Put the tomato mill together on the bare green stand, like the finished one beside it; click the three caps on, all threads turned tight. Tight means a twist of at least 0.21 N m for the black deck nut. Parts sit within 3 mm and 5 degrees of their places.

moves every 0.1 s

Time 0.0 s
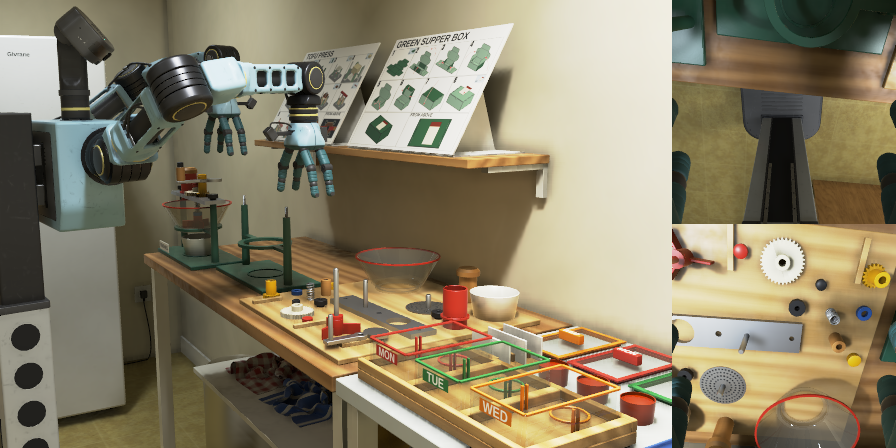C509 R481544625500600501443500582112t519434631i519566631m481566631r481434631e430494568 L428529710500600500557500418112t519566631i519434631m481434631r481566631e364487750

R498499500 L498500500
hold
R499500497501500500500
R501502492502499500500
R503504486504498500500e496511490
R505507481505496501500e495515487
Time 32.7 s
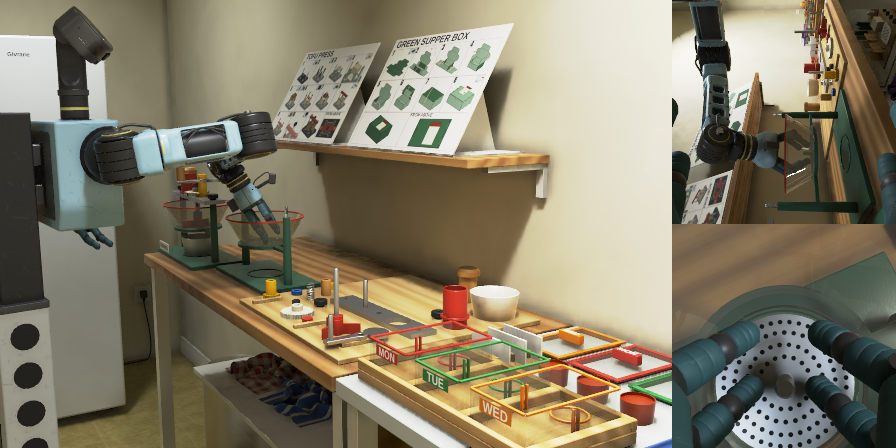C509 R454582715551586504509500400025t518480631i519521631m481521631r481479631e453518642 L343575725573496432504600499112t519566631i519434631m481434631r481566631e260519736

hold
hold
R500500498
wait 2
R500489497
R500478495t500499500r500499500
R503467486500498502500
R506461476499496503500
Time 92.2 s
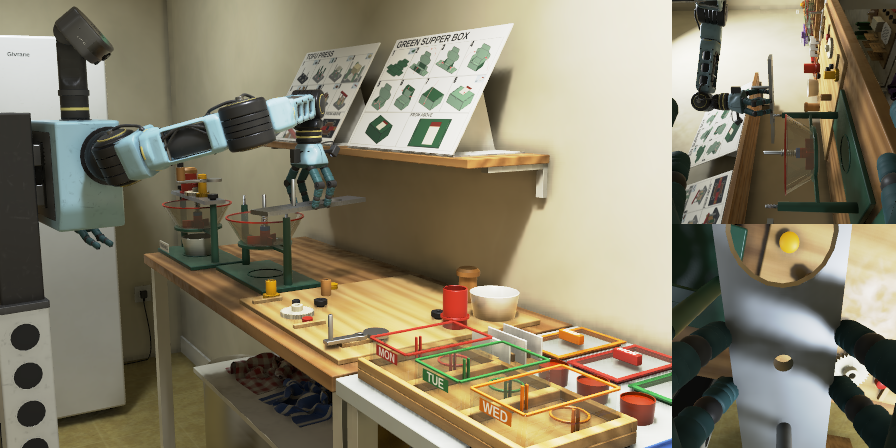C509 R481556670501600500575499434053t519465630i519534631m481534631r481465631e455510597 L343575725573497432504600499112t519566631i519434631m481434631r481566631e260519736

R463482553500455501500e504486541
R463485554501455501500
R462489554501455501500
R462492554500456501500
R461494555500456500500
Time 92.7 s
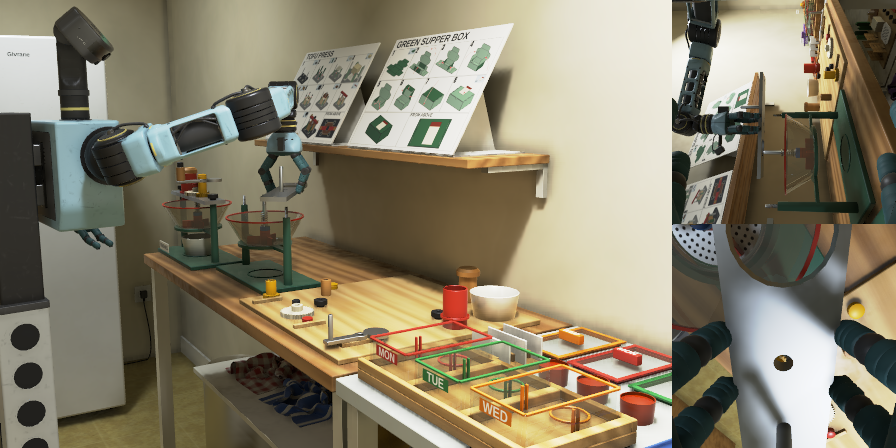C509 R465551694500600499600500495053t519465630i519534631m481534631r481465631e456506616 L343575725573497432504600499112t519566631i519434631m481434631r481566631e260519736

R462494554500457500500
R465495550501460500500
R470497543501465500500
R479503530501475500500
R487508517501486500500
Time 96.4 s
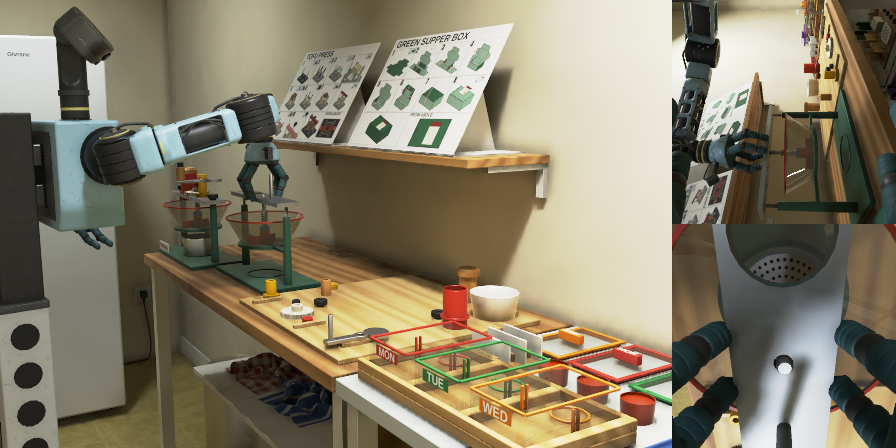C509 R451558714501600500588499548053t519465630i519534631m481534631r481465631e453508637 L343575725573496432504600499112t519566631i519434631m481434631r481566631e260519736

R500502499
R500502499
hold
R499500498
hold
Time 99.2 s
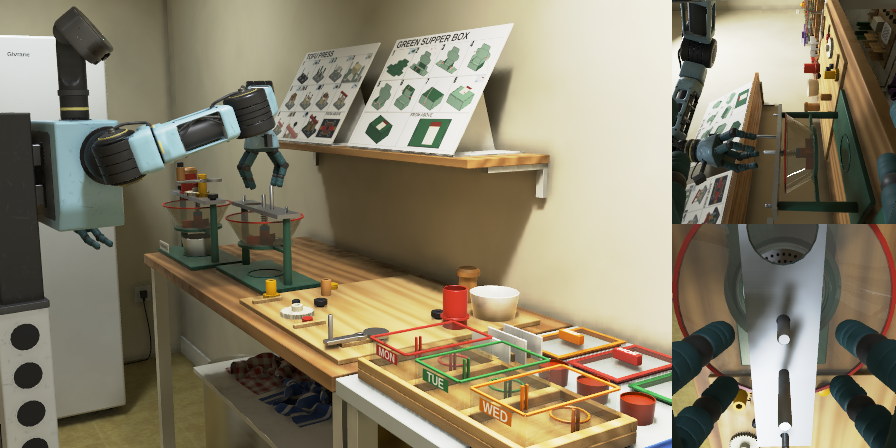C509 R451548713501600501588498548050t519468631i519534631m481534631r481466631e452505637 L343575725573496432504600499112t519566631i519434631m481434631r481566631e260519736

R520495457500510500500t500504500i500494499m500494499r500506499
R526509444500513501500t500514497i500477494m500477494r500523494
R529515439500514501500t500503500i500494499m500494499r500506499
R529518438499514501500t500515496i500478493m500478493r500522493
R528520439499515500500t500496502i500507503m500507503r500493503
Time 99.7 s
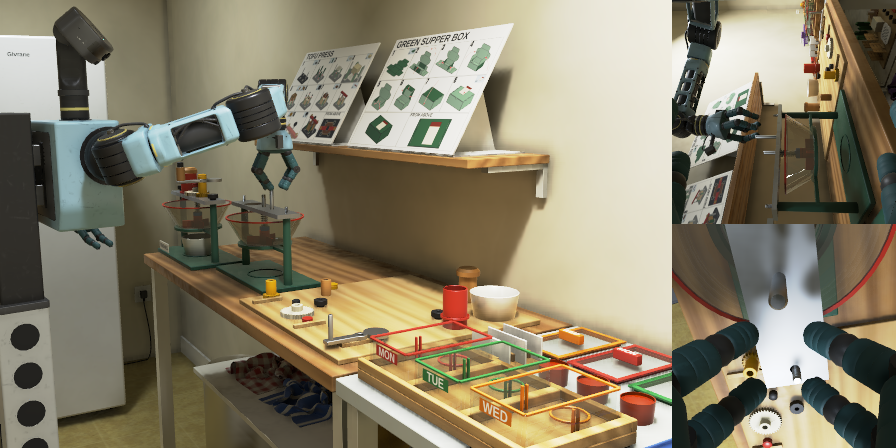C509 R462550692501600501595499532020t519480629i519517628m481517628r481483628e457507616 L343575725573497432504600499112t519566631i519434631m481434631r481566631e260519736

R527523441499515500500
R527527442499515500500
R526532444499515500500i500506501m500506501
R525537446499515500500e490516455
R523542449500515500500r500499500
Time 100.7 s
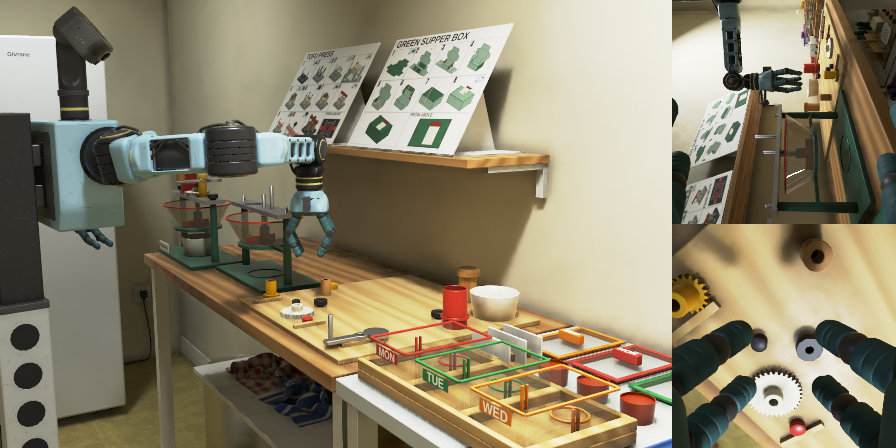C509 R484583648500600500599500487033t519475631i519525631m481525631r481475631e450523579 L343575725573497432504600499112t519566631i519434631m481434631r481566631e260519736

R516541464500512500500
R512531473500509500500
R506517484500505499500
hold
R500501498
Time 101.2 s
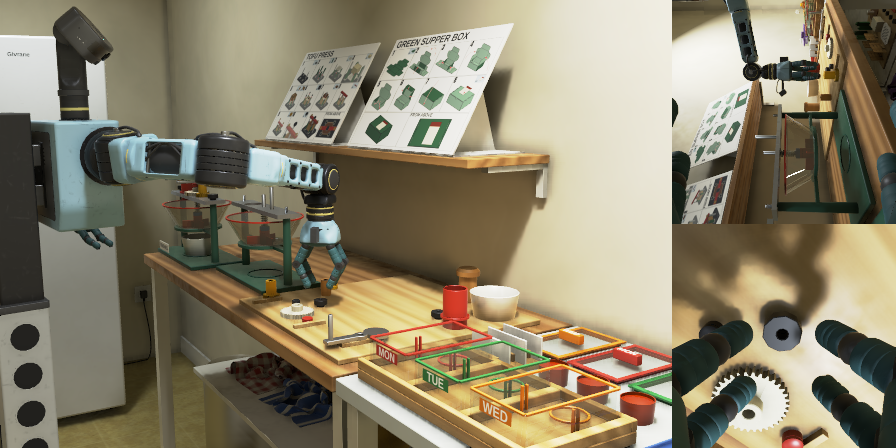C509 R489596637500600500597500474033t519475631i519525631m481525631r481475631e446526574 L343575725573497432504600499112t519566631i519434631m481434631r481566631e260519736

hold
hold
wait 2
R499499501
hold
hold
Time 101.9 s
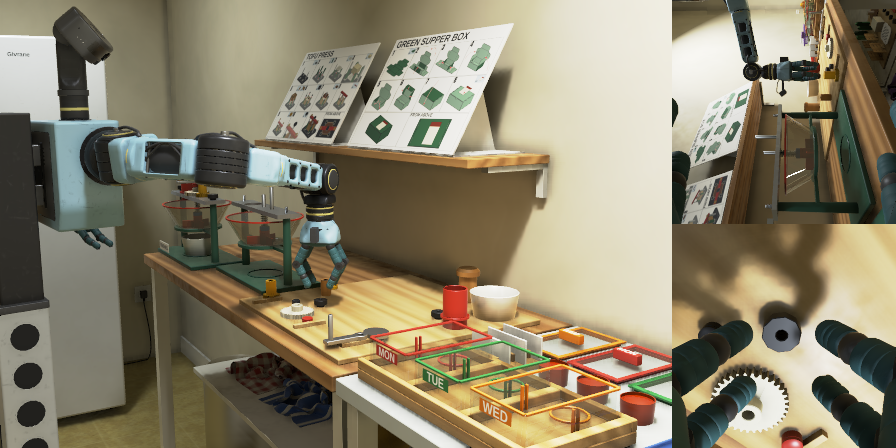C509 R489595637501600500597500474033t519475631i519525631m481525631r481475631e447526574 L343575725573497432504600499112t519566631i519434631m481434631r481566631e260519736

R499500500
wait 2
R499508500
R498515500499501501500
R498521500
R498520500
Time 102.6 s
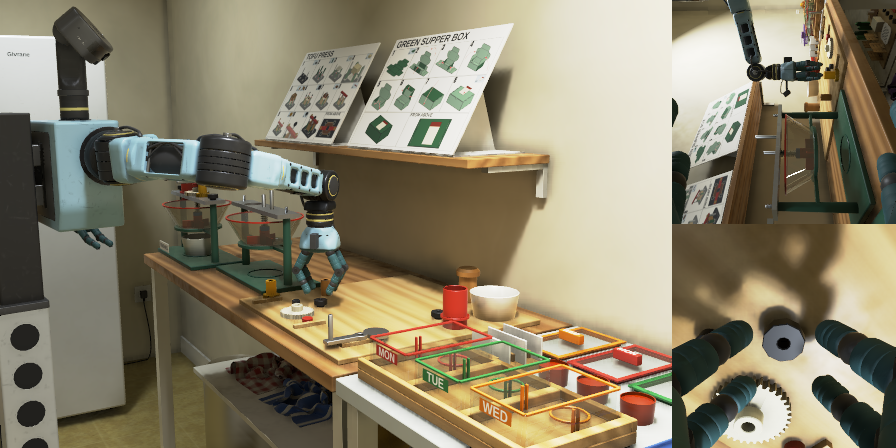C509 R488600637500600499596500474033t519475631i519525631m481525631r481475631e447527576 L343575725573497432504600499112t519566631i519434631m481434631r481566631e260519736

R499519500
R499516499
R499511499
hold
hold
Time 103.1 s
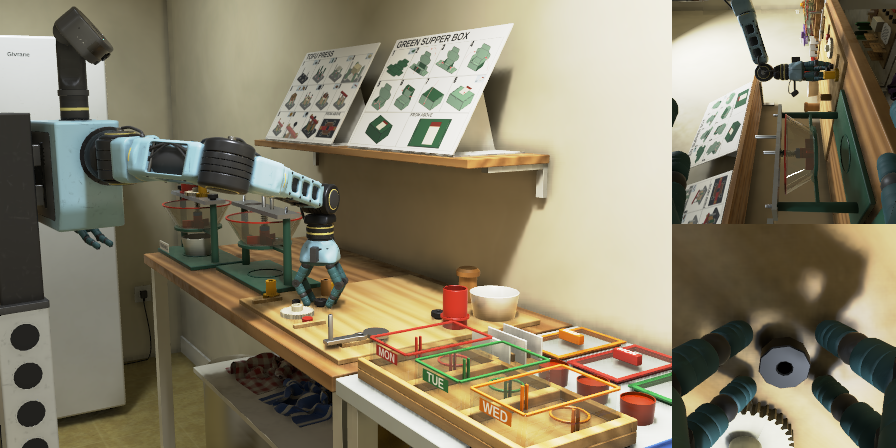C509 R488606637499600499596500473033t519475631i519525631m481525631r481475631e448528577 L343575725573497432504600499112t519566631i519434631m481434631r481566631e260519736

Rt500506500i500495500m500495500r500505500
hold
Rt500506500i500495500m500495500r500505500
Rt500506500i500495500m500495500r500505500
Rt500506500i500495500m500495500r500505500
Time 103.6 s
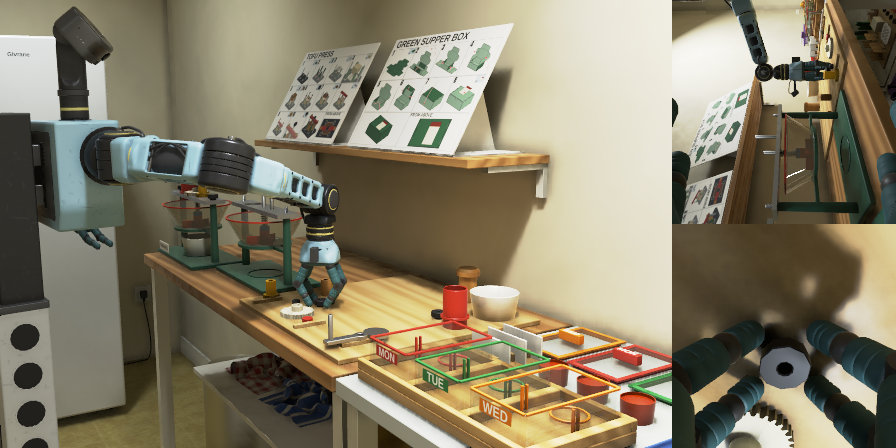C509 R488606637500600499596500474020t519483631i519519631m481519631r481480631e448528577 L343575725573497432504600499112t519566631i519434631m481434631r481566631e260519736

Rt500506500i500495500m500495500r500505500
Rt500506500i500495500m500495500r500505500
Rt500506500i500495500m500495500r500505500
Rt500506500i500495500m500495500r500505500
Rt500506500i500495500m500495500r500505500
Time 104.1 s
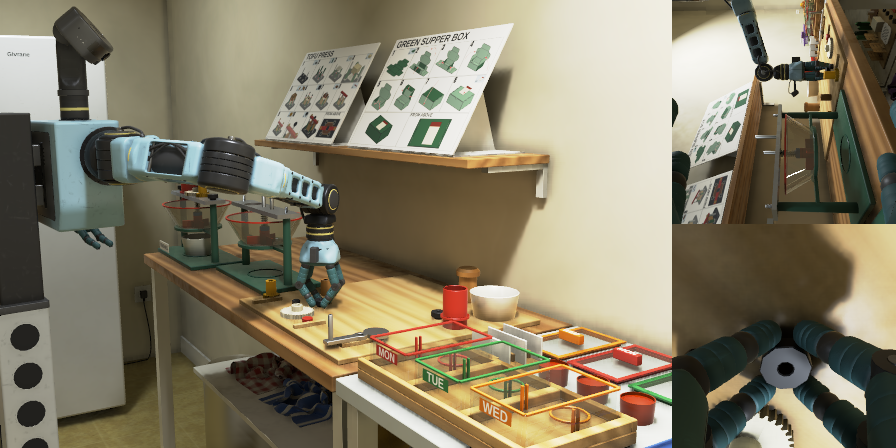C509 R488606637500600499596500474004t519492632i519512631m481513631r481488631e448528577 L343575725573497432504600499112t519566631i519434631m481434631r481566631e260519736

Ri500495500m500494500r500505500
Ri500497500m500494500r500505500
Ri500500499m500493499r500503500
Rt500506498i500494498m500493497r500506498
Rt500511494i500485493m500485492r500514493
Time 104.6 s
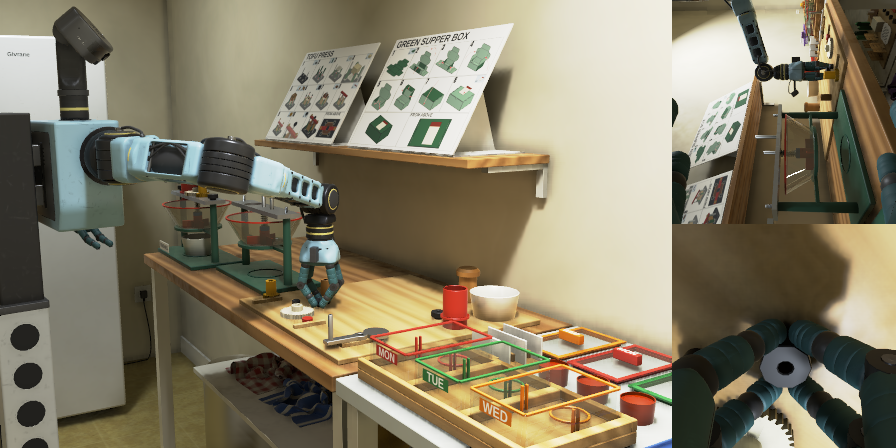C509 R488606637500600499596500474000t519494632i519510631m481510632r481491632e448528577 L343575725573497432504600499112t519566631i519434631m481434631r481566631e260519736

Rt499516491i500478489m500478487r500521488
Rt499515491i500477487m500478487r500521487
Rt499512493i500480489
Rr500520489
Rm500481489
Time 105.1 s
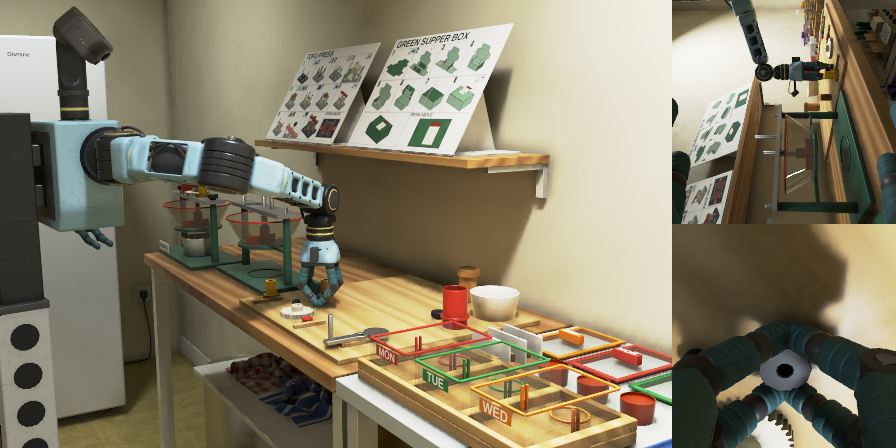C509 R488606637500600499596500474000t520499629i519506630m481505630r481495630e448528577 L343575725573497432504600499112t519566631i519434631m481434631r481566631e260519736

hold
hold
R499490501
R498480503500498500500
R495470510500491500500
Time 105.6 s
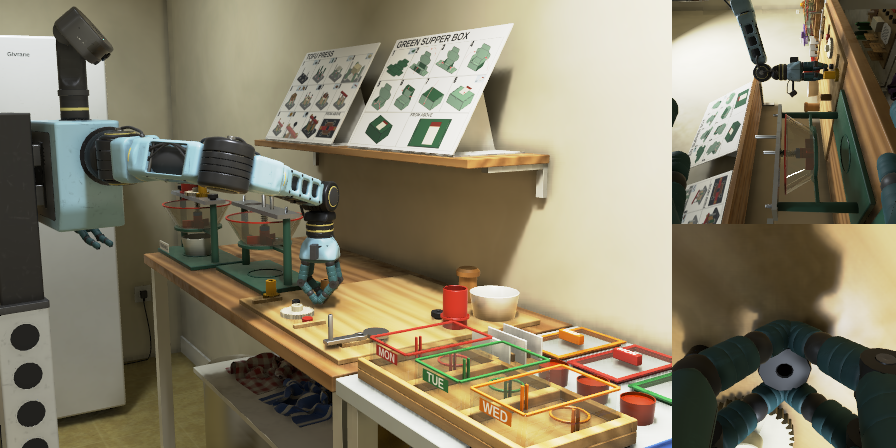C509 R488604638500600500597500474000t520499629i519506630m481505630r481495630e448528576 L343575725573497432504600499112t519566631i519434631m481434631r481566631e260519736

R491464518500482500500e502490505
R487458528500474500500e506487510
R484454534500469500500e509486515
R483453537500466500500e510486518
R483452537500465500500e511485522
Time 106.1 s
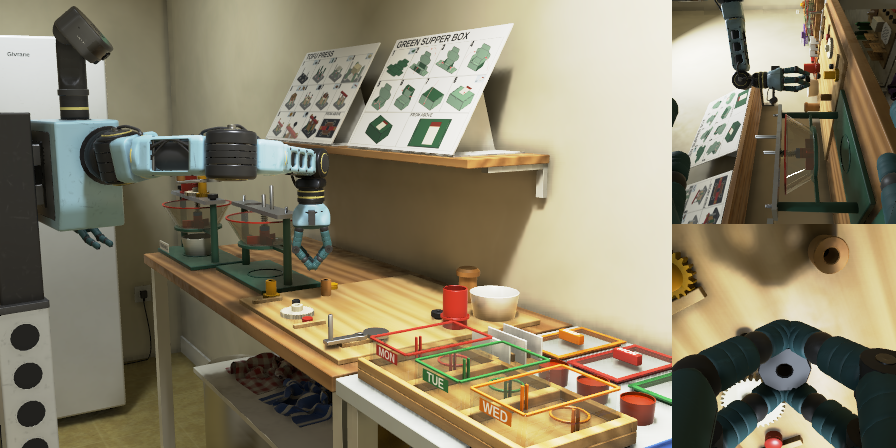C509 R483586649500600500599500511000t520499629i519506630m481505630r481495630e450523581 L343575725573496432504600499112t519566631i519434631m481434631r481566631e260519736

R483452537500465500500e511482525
R483451537500465501500
R483451537500466501500
R483452537500466501500
R483454539501465500500
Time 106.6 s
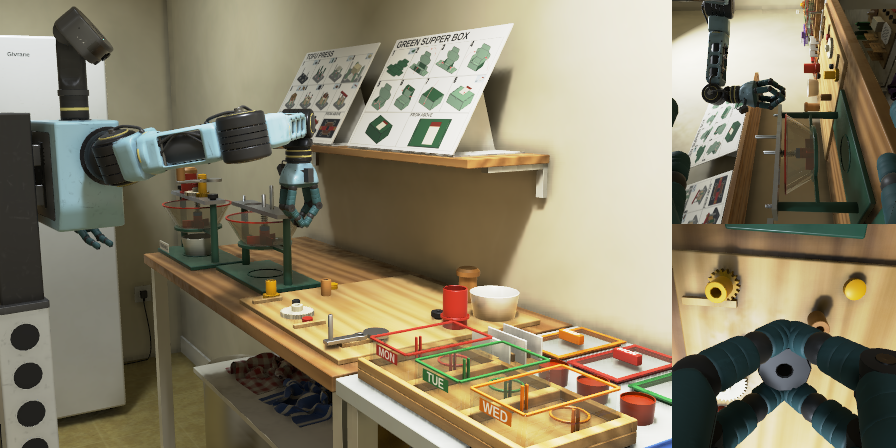C509 R476565666500600499581500559000t520499629i519506630m481505630r481495630e455515592 L343575725573496432504600499112t519566631i519434631m481434631r481566631e260519736

R482457540501465500500
R481470541500467500500
R481485539500472500500
R486501530500480500500
R491510518501489500500
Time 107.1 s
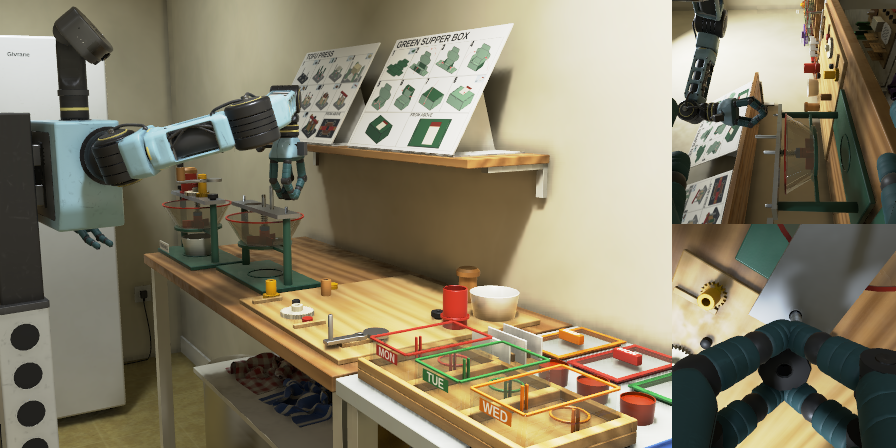C509 R468554683501600499546500589000t520499629i519506630m481505630r481495630e457510608 L343575725573496432504600499112t519566631i519434631m481434631r481566631e260519736

R496510507501495500500
hold
hold
R500500498
hold
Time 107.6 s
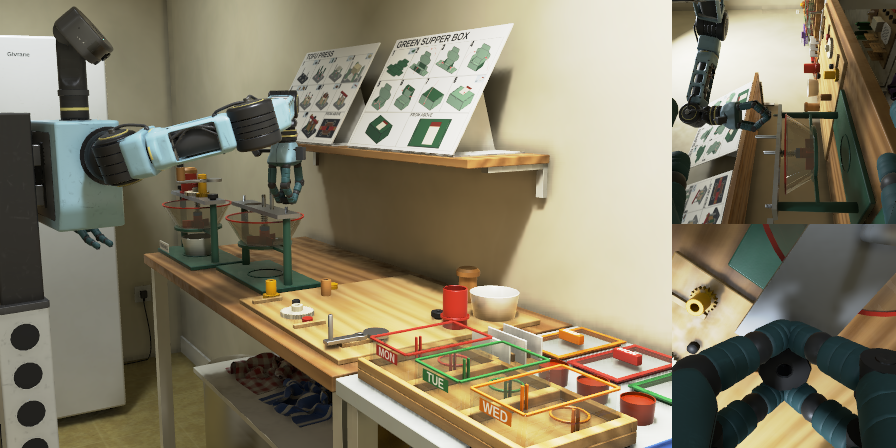C509 R467556685501600500542500591000t520499629i519506630m481505630r481495630e457511609 L343575725573496432504600499112t519566631i519434631m481434631r481566631e260519736

hold
hold
hold
R499500498
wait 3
R500501498
R500502498
R500503498
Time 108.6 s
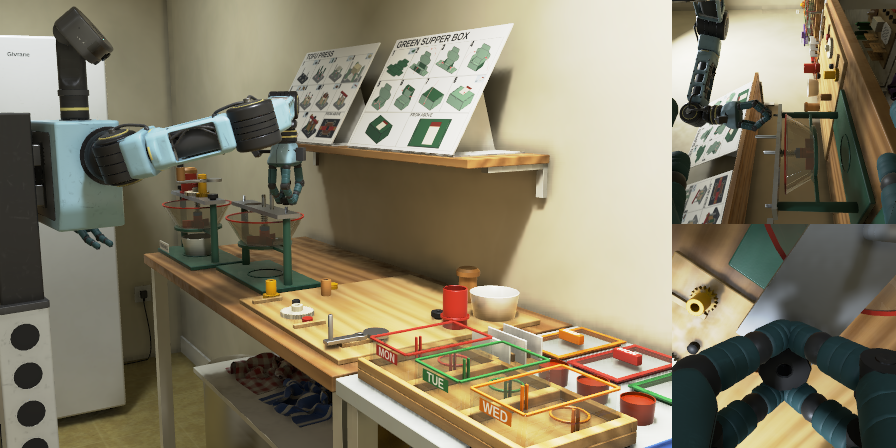C509 R467557684501600500542500591000t520499629i519506630m481505630r481495630e458511609 L343575725573496432504600499112t519566631i519434631m481434631r481566631e260519736

R500503499
R500503499
hold
R500501499
hold
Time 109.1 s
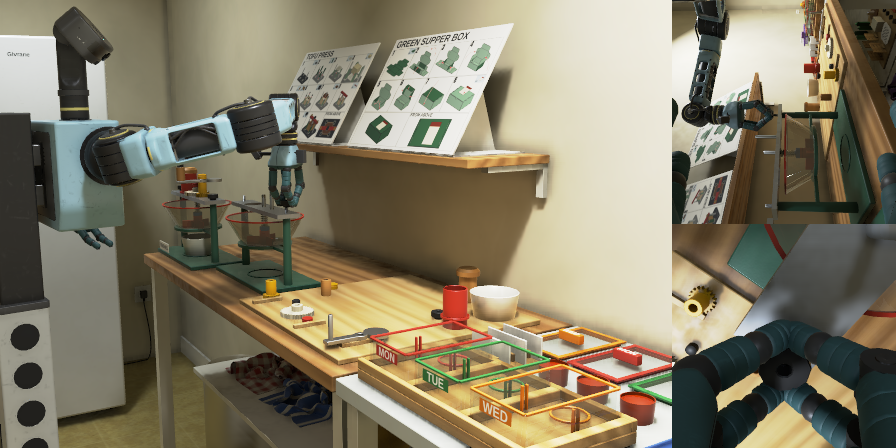C509 R468558684501600500542500591000t520499629i519506630m481505630r481495630e458512609 L343575725573496432504600499112t519566631i519434631m481434631r481566631e260519736

R499500500
R498501499
hold
R499501497
R500501498
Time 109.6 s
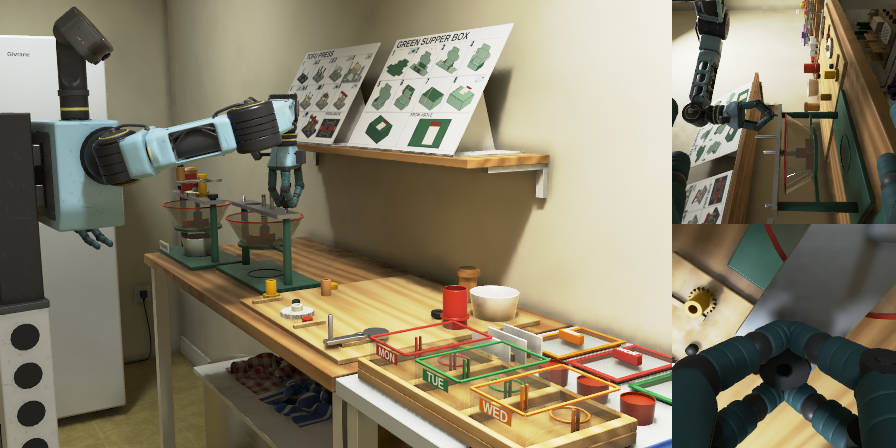C509 R467559684501600500542500591000t520499629i519506630m481505630r481495630e458512609 L343575725573496432504600499112t519566631i519434631m481434631r481566631e260519736

hold
R500501499
hold
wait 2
R500502498t499514492i500476486m500477486r500524485
R500503498t499523484i500465472m500465472r500535472
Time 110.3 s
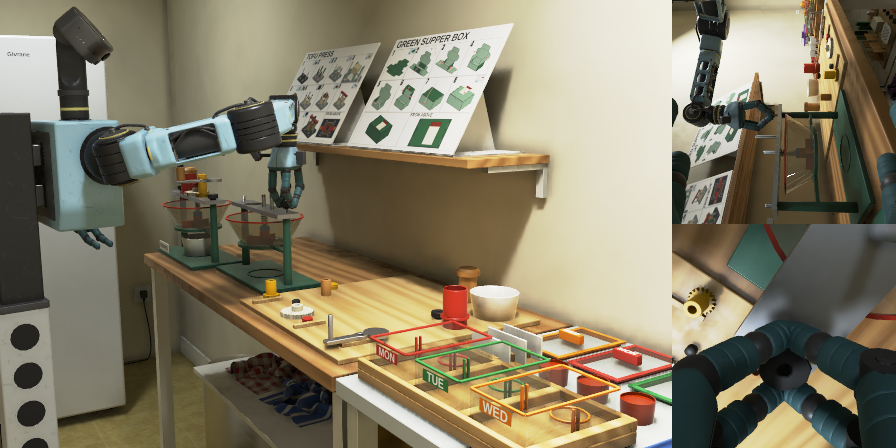C509 R467559684501600500542500591000t520500629i519505630m481505629r481495630e458512609 L343575725573496432504600499112t519566631i519434631m481434631r481566631e260519736

R500505498t499526480i500461466m500461466r500539465
R500504499500504500500t498526480i500460465r500538465
R499503498500524500500i500459463m500467470r500541463e499496500
R499501498500547500500i500458462r500541462
R499499497500565500500
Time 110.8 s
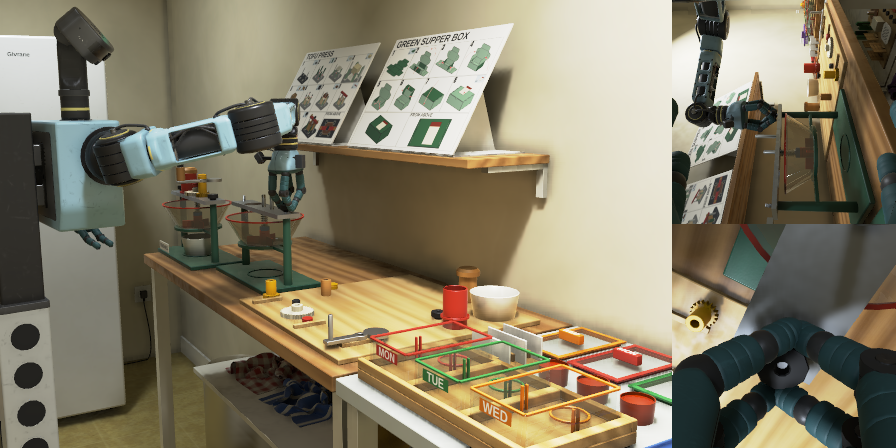C509 R468561685500600500562500578000t522503627i519508631m481499627r481494631e458512609 L343575725573496432504600499112t519566631i519434631m481434631r481566631e260519736

R499499498500571500500t496523482
R499499498500573499500r500542461e499495501
R499499498501573499500
R499499498501573499500
R499499498501573500500t497522483r500543460e498493499
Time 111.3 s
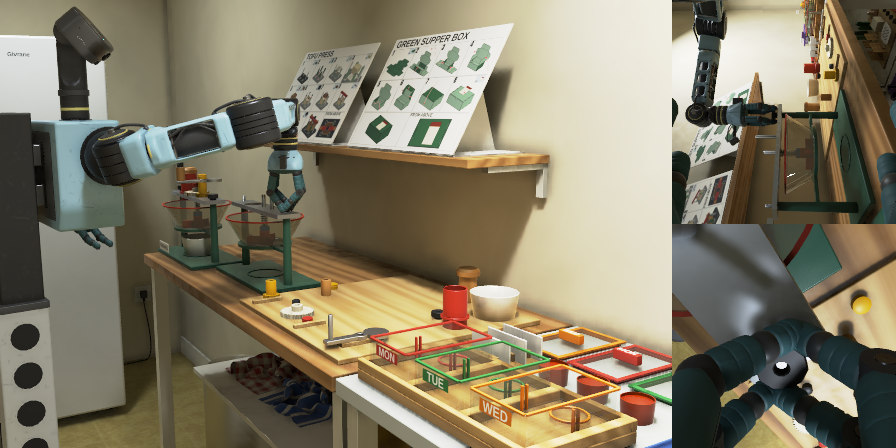C509 R468561684500600500599500483000t521504627i519508631m481499626r481492632e457510609 L343575725573496432504600499112t519566631i519434631m481434631r481566631e260519736

R499499499501573500500
R499499499500573500500
R500499499500573499500i500457461
R500499499500573499500e498493500
R500499499500573499500
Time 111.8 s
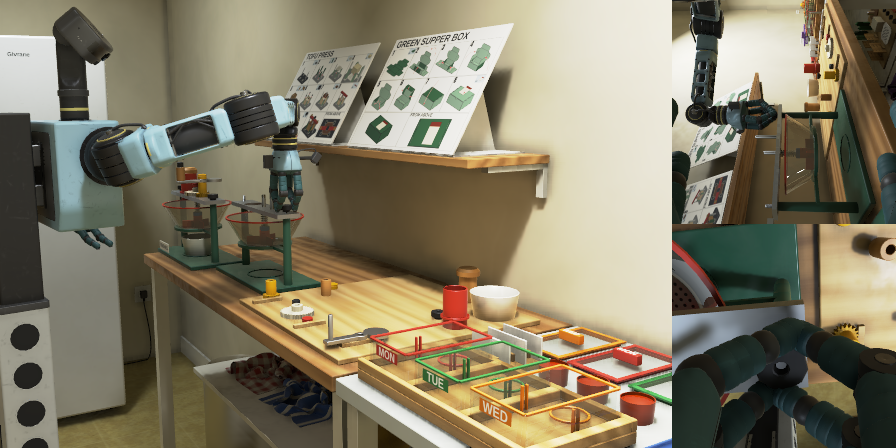C509 R467561684500600500531500405000t522504627i519508631m481499626r481492632e456508609 L343575725573496432504600499112t519566631i519434631m481434631r481566631e260519736

R500499499501573500500
R501499499501573500500e498493500
R501499499500573499500
R501499498500573499500
R501499498500573500500e497491501
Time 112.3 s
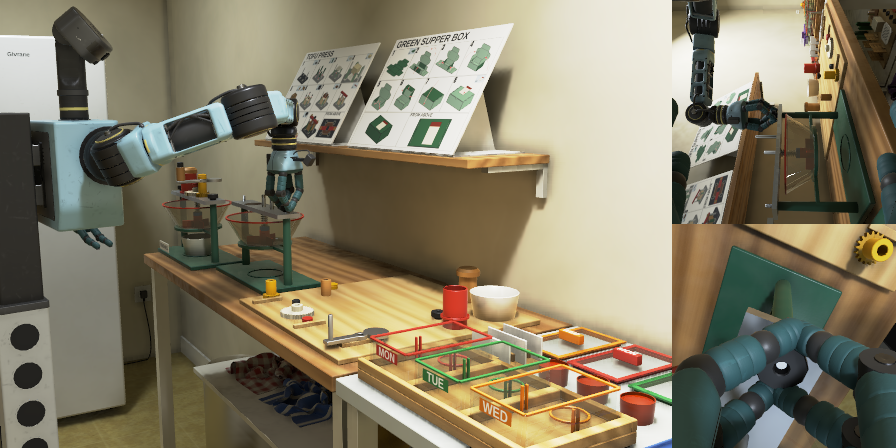C509 R467561685500600500430500429000t522504627i519508631m481499626r481492632e456505609 L342575725573496432504600499112t519566631i519434631m481434631r481566631e260519736

R501499498500573500500
R501499498500573500500
R501499497500573500500
R501499497500573500500e496490501
R501499497500572500500
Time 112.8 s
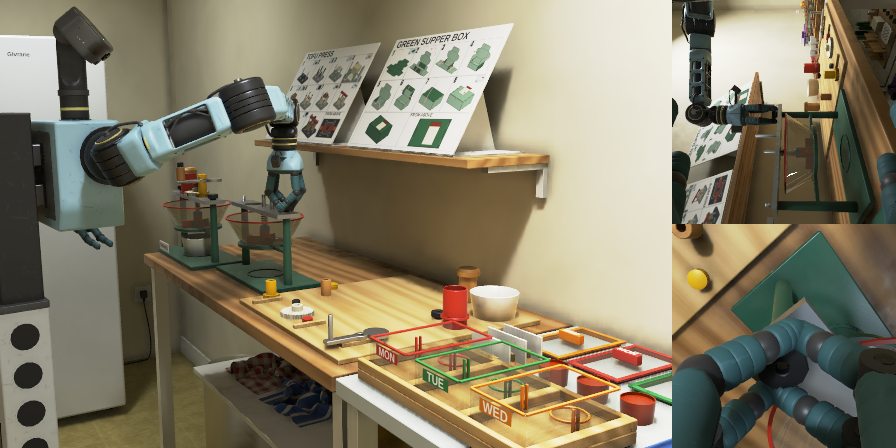C509 R467561685500600500404500529000t522504627i519508631m481499626r481492632e454501609 L343575725573496432504600499112t519566631i519434631m481434631r481566631e260519736

R501499497500572500500
R500499496500573500500
R500499496500569500500i500458462m500468471r500543461
R500499496500549500500t497513490i500466474m500477482r500534473
Rt498494500i500489492m500500498r500511492
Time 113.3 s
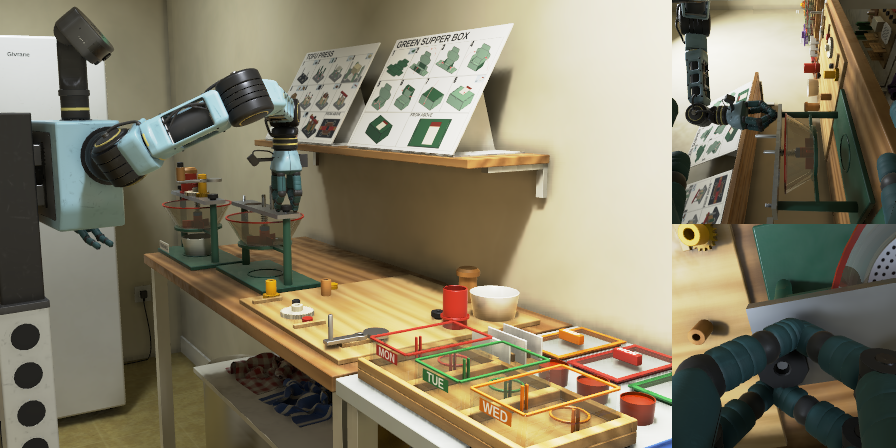C509 R468561685500600500474500596000t521504626i519508631m481499626r481492632e453498609 L343575725573496432504600499112t519566631i519434631m481434631r481566631e260519736

Rt498479504i500509499m500518504r500492498
R499498497500502500500t498478505i500511500m500520505r500488500
R499498497t498480505m500522505r500486502
Rt498490502i500508501m500518504
Rt499497501i500503501r500497501
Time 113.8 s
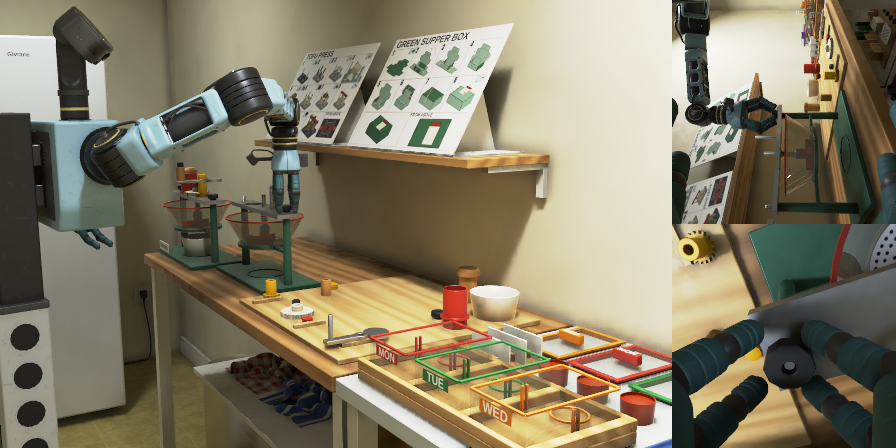C509 R468561684500600500481500598021t519481631i519518631m481521631r481481631e453498609 L343575725573497432504600499112t519566631i519434631m481434631r481566631e260519736

Ri500501500m500501500
Rt500501500m500496499
Rm500494500
Rm500496500
Rm500498500
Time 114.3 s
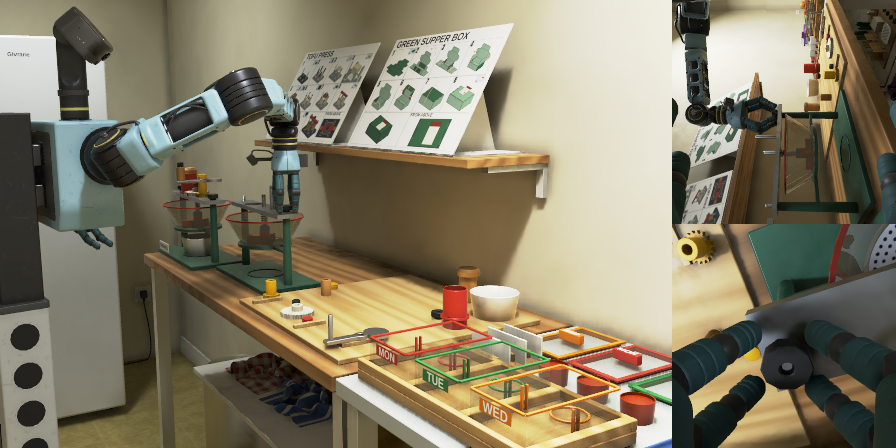C509 R467561684500600500481500598022t518480631i519519631m481520632r481481632e453498609 L343575725573496432504600499112t519566631i519434631m481434631r481566631e260519736

hold
R500499499500496500500
R500499499500477500500
R500499499500455500500e502504500
R499500499500438500500
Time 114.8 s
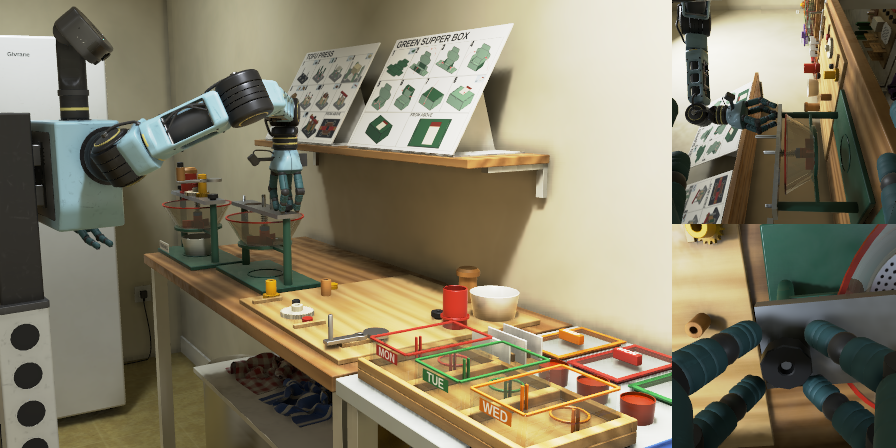C509 R468561684500600500451500587022t518480631i519519631m481519631r481481632e453498609 L343575725573496432504600499112t519566631i519434631m481434631r481566631e260519736

R499500499500432500500
R499500499500431500500
R500500499500431500500e503507499
R500499499500431500500
R500499499500431500500
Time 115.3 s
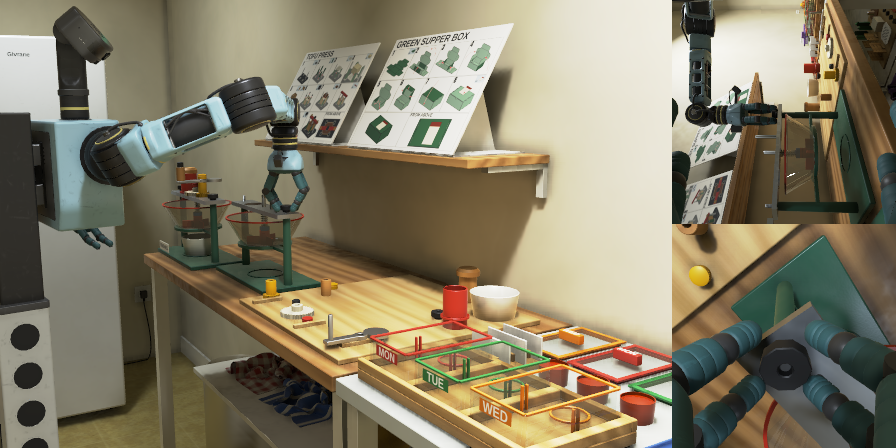C509 R468561684500600500400500503022t518480631i519519631m481519631r481481632e455502609 L343575725573496432504600499112t519566631i519434631m481434631r481566631e260518736

R499499499500431500500
R499500499500431500500
R499500499500430500500e502506501
R500500499500430500500
R500499499500430500500
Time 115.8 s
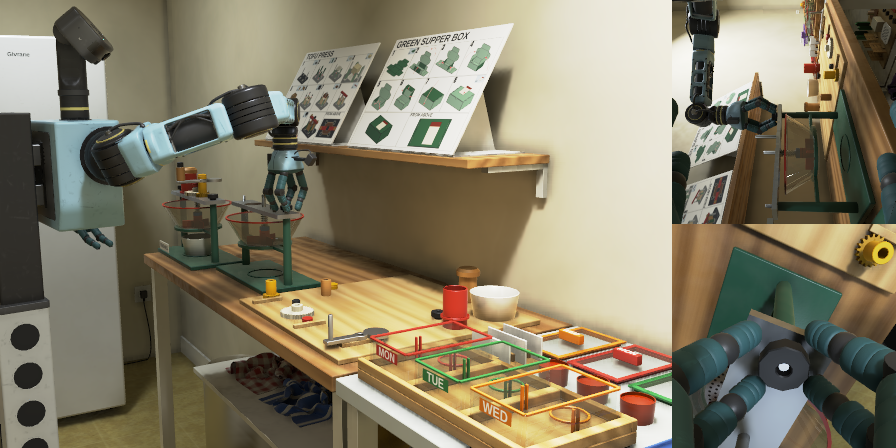C509 R468561685500600500447500415022t518480631i519519631m481519631r481481632e456505609 L343575725573497432504600499112t519566631i519434631m481434631r481566631e260519736

R500499499500431500500
R499499499500431500500e501504500
R499500499500431500500
R499500498500431500500
R500500499500431500500
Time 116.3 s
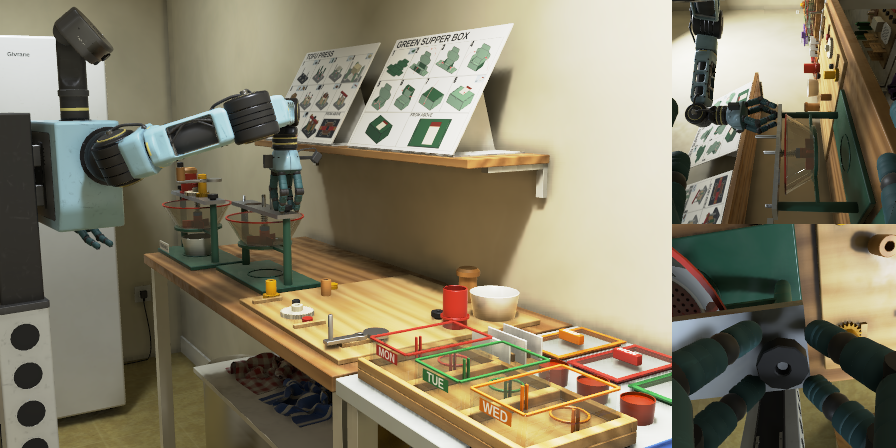C509 R467561685500600500546500411022t518480631i519519631m481519631r481481632e456508609 L343575725573496432504600499112t519566631i519434631m481434631r481566631e260519736

R500499499500431500500
R500499499500431500500e501503501
R500499499500430500500
R499499499500430501500
R499500499500431501500
